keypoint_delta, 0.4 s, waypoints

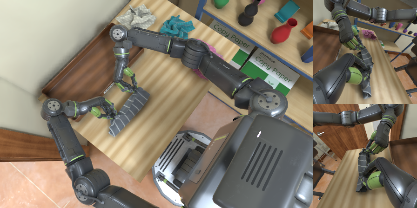R -83 840 285, 60 63 -49, -71 14 -69, 0, tips 15 42 122, 20 55 125, 4 54 124, -13 51 122, -27 53 110. L -169 841 167, 65 62 -44, -48 -12 -87, 0, tips 16 -45 122, 21 -58 125, 4 -55 124, -13 -51 122, -28 -53 110. Base. Camera 933, 1 97 25, 100 -1 0

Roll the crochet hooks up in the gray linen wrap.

R501501501500498500500498500t501507497i500494498m500499499r500501500l500500500 L500500499t500493498i499508497m500502499r500500500l500500500
